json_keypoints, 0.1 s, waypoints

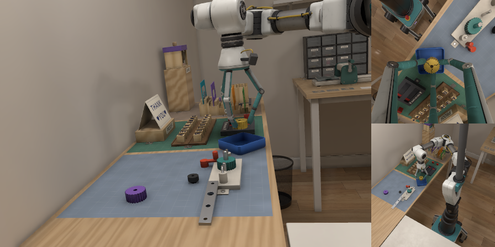R 418 -94 82, 0 1 -100, 98 19 0, 36, tips 0 -29 199, 19 11 200, -20 12 199. Camera 339 811 311, 24 -94 -23, -97 -22 -12
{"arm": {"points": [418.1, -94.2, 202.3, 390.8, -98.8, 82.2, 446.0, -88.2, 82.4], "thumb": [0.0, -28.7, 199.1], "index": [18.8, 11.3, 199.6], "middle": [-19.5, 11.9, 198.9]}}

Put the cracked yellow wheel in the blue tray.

{"arm": {"points": [416.6, -107.1, 180.3, 395.7, -111.2, 60.3, 437.0, -103.3, 60.2], "thumb": [0.0, -17.3, 197.1], "index": [5.3, 1.2, 194.9], "middle": [-7.6, 4.1, 195.0]}}
